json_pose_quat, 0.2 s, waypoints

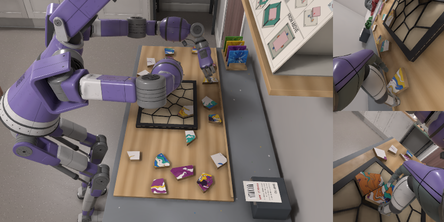R 456 15 54, 0 1 -100, 7 100 1, 37, tips 15 12 125, 15 83 125, 6 45 63, -10 43 56. L 701 77 46, 42 -10 -90, 23 97 0, 46, tips 15 -5 125, 15 -89 125, 6 -44 74, -10 -40 66. Base. Camera 247 -1088 986, 14 71 -69, 98 -20 0
{"right": {"position": [0.456, 0.015, 0.054], "rotation": [0.002, -0.035, -0.999, -0.004], "gripper": 0.037, "thumb": [0.015, 0.012, 0.125], "index": [0.015, 0.083, 0.125], "middle": [0.006, 0.045, 0.063], "ring": [-0.010, 0.043, 0.056]}, "left": {"position": [0.701, 0.077, 0.046], "rotation": [0.217, 0.111, 0.969, -0.027], "gripper": 0.046, "thumb": [0.015, -0.005, 0.125], "index": [0.015, -0.089, 0.125], "middle": [0.006, -0.044, 0.074], "ring": [-0.010, -0.040, 0.066]}, "base": [0.000, 0.000, 0.000]}

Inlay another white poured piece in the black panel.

{"right": {"position": [0.457, 0.014, 0.051], "rotation": [0.000, -0.036, -0.999, -0.003], "gripper": 0.022, "thumb": [0.015, 0.023, 0.124], "index": [0.016, 0.071, 0.125]}, "left": {"position": [0.701, 0.077, 0.042], "rotation": [0.221, 0.108, 0.969, -0.024], "gripper": 0.047, "ring": [-0.010, -0.041, 0.065]}}
